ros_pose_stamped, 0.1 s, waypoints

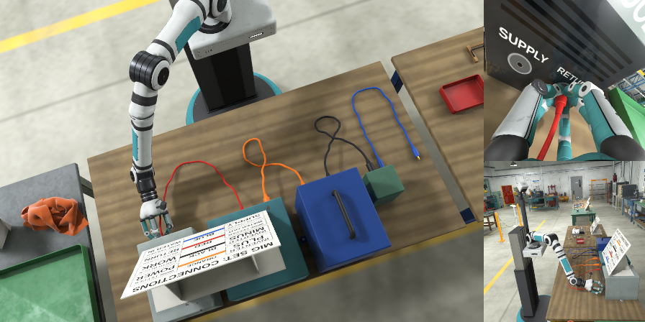R 734 -430 81, 95 -3 -30, -12 -95 -30, 12, tips 0 -13 145, 9 -3 144, 6 9 145, -10 14 145, -18 -7 146. Base. Camera 1053 -79 1490, -34 1 -94, 30 95 -10
pose: {position: {x: 0.7340, y: -0.4298, z: 0.0810}, orientation: {x: -0.793, y: 0.137, z: -0.587, w: 0.085}}
gripper: {position: 0.0116}
thumb: {thumb_x: 0.0000, thumb_y: -0.0135, thumb_z: 0.1450}
index: {index_x: 0.0094, index_y: -0.0032, index_z: 0.1437}
middle: {middle_x: 0.0062, middle_y: 0.0091, middle_z: 0.1455}
ring: {ring_x: -0.0097, ring_y: 0.0140, ring_z: 0.1452}
little: {little_x: -0.0175, little_y: -0.0068, little_z: 0.1456}
base: {forward: 0.0000, left: 0.0000, turn_left: 0.000}

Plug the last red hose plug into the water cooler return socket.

pose: {position: {x: 0.7306, y: -0.4299, z: 0.0805}, orientation: {x: -0.794, y: 0.138, z: -0.586, w: 0.085}}
gripper: {position: 0.0009}
thumb: {thumb_x: 0.0000, thumb_y: -0.0125, thumb_z: 0.1450}
index: {index_x: 0.0084, index_y: -0.0032, index_z: 0.1437}
middle: {middle_x: 0.0052, middle_y: 0.0081, middle_z: 0.1454}
ring: {ring_x: -0.0087, ring_y: 0.0130, ring_z: 0.1452}
little: {little_x: -0.0165, little_y: -0.0068, little_z: 0.1456}
base: {forward: -0.0002, left: 0.0001, turn_left: 0.000}
